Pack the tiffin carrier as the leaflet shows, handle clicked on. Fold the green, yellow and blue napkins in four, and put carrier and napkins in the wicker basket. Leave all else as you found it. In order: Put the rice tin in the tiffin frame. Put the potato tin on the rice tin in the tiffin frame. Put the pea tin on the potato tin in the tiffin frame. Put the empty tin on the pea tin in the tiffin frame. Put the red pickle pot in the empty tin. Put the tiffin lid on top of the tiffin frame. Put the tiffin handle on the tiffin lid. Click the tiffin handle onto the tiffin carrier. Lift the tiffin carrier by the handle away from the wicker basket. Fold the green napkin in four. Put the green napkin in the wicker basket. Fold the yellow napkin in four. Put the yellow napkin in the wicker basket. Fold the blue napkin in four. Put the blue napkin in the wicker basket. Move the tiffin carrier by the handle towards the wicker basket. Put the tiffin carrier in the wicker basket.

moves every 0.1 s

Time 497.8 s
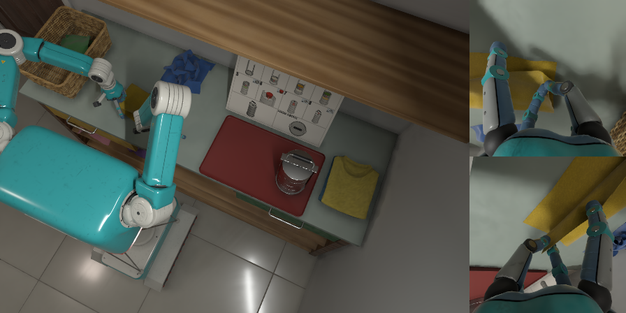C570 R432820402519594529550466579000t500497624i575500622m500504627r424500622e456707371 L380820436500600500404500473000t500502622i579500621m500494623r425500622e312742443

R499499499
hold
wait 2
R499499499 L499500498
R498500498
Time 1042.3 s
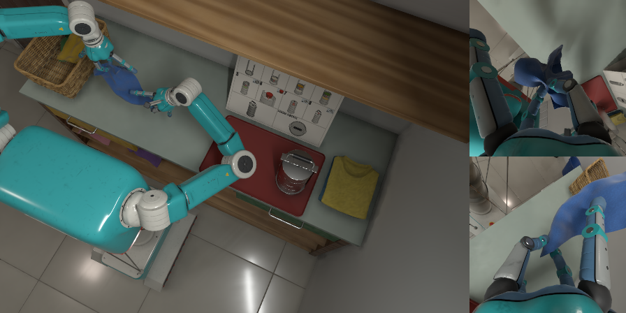C570 R426775405431570519526500596000t500495623i581500620m500503623r419500620e502777348 L397742424500600500533500594000t500506622i596500608m500492622r404500609e327683405

R504487493497503493500 L499503500
R504486493497503492500 L498503500
R504486493497503492500 L498504500
R504486493497503492500 L499504500
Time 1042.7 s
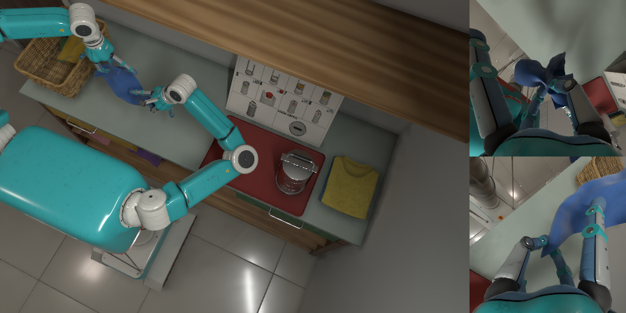C570 R428769402441579518531501595000t500495623i581500620m500503623r419500620e503768350 L397745424500600500533500594000t500506622i596500608m500492622r404500609e327684406

R503487494497503493500 L499503500
R503487494497503493500 L499503500
R503486493497503492500 L498504500
R504486493498503492500 L498504500
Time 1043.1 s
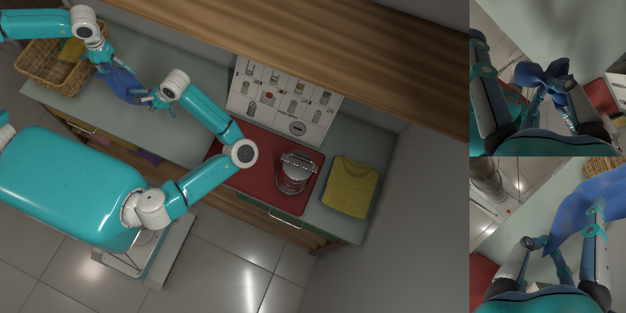C570 R430764400451585517535502594000t500495623i581500620m500503623r419500620e503759352 L396747425500600500534500594000t500506622i596500608m500492622r404500609e327684406

R504486493498503492500 L499504500
R503487493497503492500 L499504500
R503487494497502492500 L499504500
R503486495497502492500 L498504500
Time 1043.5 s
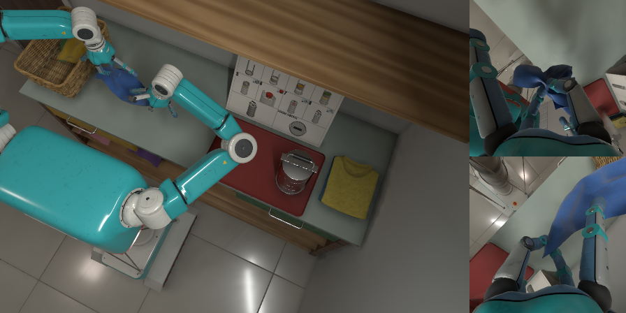C570 R432759397462591515539501592000t500495623i581500620m500503623r419500620e502751354 L396749425500600500533500594000t500506622i596500608m500492622r404500609e327685407

R503485495497502492500 L499505500500500499500
R502484496497502492500e496472501 L499505499499500497500
R501483499497501492500e495468500 L498505499499500496500
R501481500497501492500e493465499 L498506498499500495500
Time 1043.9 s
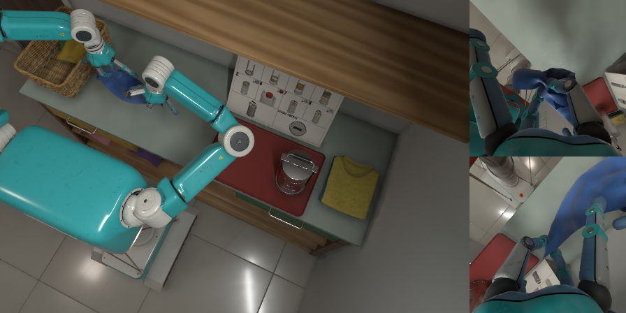C570 R433753396474596512541500591000t500495623i581500620m500503623r419500620e500739355 L396752425505600499534500594000t500506622i596500608m500492622r404500609e325685408

R501481501496501492500e491467500 L499507498498500495500
R500480502496500492500e489469501 L499507497498500494500
R500481503497500492500e487470501 L499507497498500494500
R500480502497500492500e487471499 L498507498498500494500
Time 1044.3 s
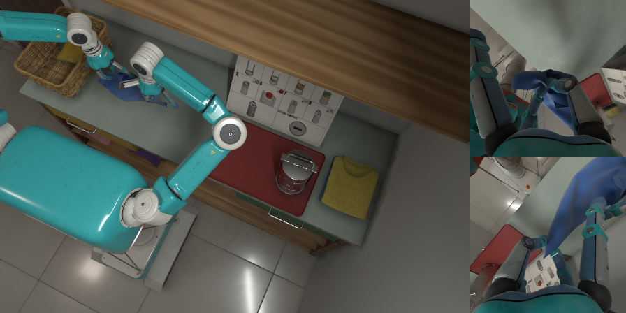C570 R434745398485599506542500591000t500495623i581500620m500503623r419500620e495725356 L396756425513599495534500594000t500506622i596500608m500492622r404500609e320686411

R501480502496500492500e485471499 L499507498498500494500
R500480502496500492500e484472499 L499507498498500494500
R500483502497500493500e485477499 L499506498498500494500
R500486501498500494500e488483499 L499505498498500495500
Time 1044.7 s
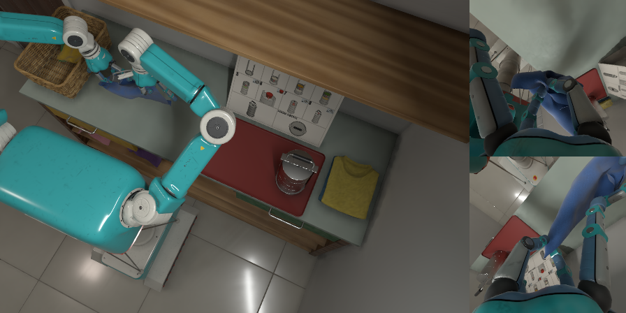C570 R435738399496600501541501591000t500495623i581500620m500503623r419500620e488714355 L395759424522597492534500594000t500506622i596500608m500492622r404500609e316688413

R500489501499500496500e490486499 L499503498499500497500
R500491501499500497500e493490499 L500502499500500498500
Re496495500
hold
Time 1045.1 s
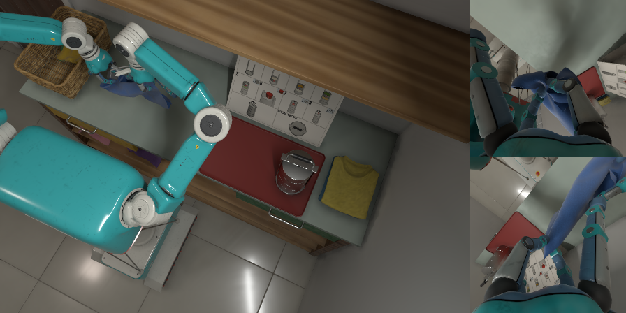C570 R435735399500600499541501591000t500495623i581500620m500503623r419500620e485709355 L396760424524597492534500594000t500506622i596500608m500492622r404500609e314689414

hold
hold
Lt500511501m500491501
Lt500518500m500483500
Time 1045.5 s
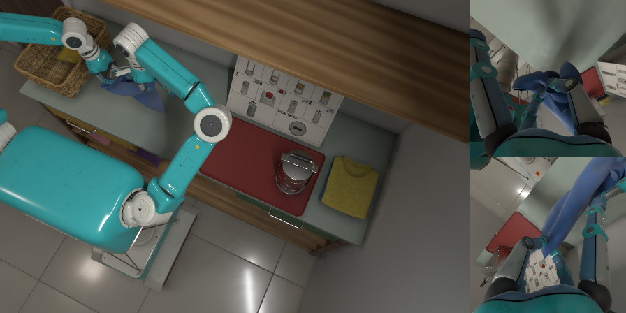C570 R435735399500600499541501591000t500495623i581500620m500503623r419500620e485709355 L396760424524597492534500594006t500510623i596500608m500490622r404500609e314689414

Lt500520500m500481500
Lt500509500m500490500
Lt500500501m500498501
hold
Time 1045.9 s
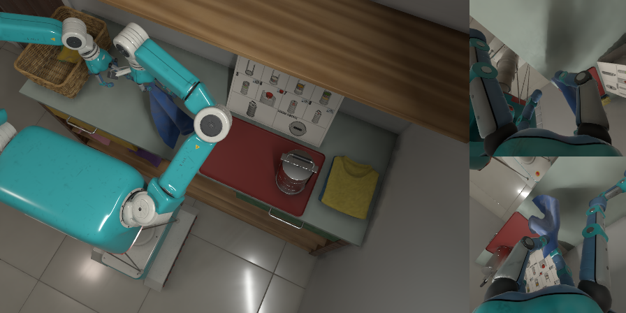C570 R435735399500600499541501591000t500495623i581500620m500503623r419500620e485709355 L396760424524597492534500594032t500523623i596500608m500477623r404500609e314689414

Lt500497500
hold
hold
hold
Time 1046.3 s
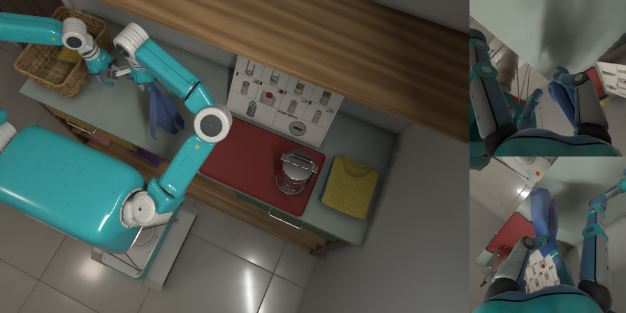C570 R435735399500600499541501591000t500495623i581500620m500503623r419500620e485709355 L396760424524597492534500594028t500521623i596500608m500479623r404500609e314689414

hold
L499499499499500498500
Re499495496 L498500498498500496500
R500498500 L496502498498499494500
